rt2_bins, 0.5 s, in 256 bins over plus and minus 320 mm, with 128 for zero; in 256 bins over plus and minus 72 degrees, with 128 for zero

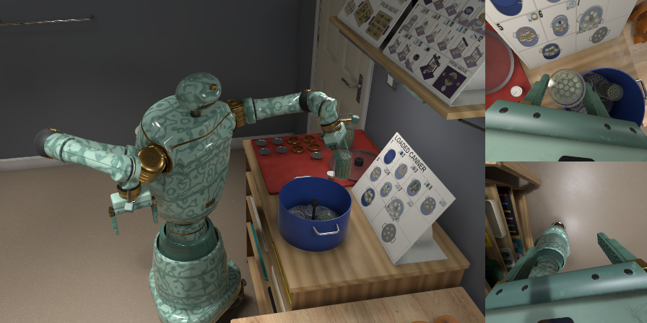R 230 -419 195, 0 0 -100, -48 -88 0, 110. L 603 242 234, 42 9 -90, 21 -98 -1, 61. Base. Camera 1132 -1045 1100, -51 66 -54, 80 60 -1

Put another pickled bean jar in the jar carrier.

0 128 128 128 128 128 128 0 137 91 114 129 128 116 137 128 128 128
